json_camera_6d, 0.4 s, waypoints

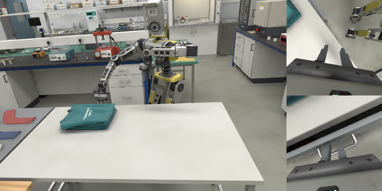R -374 110 1782, -9 99 -13, -95 -5 30, 20. L 27 -131 1547, -3 84 55, 82 -30 49, 39. Base. Camera 1571, -8 -90 -42
{"right": {"position": [-0.374, 0.110, 1.782], "rotation": [-0.288, -0.153, -0.945, -0.953, -0.048, 0.298], "gripper": 0.020}, "left": {"position": [0.027, -0.131, 1.547], "rotation": [-0.575, -0.460, 0.677, 0.818, -0.298, 0.492], "gripper": 0.039}, "base": [0.000, 0.000, 0.000]}

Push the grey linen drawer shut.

{"right": {"position": [-0.374, 0.113, 1.772], "rotation": [-0.292, -0.167, -0.942, -0.951, -0.049, 0.304], "gripper": 0.020}, "left": {"position": [0.027, -0.130, 1.547], "rotation": [-0.575, -0.461, 0.676, 0.818, -0.299, 0.492], "gripper": 0.039}, "base": [0.000, 0.000, 0.000]}
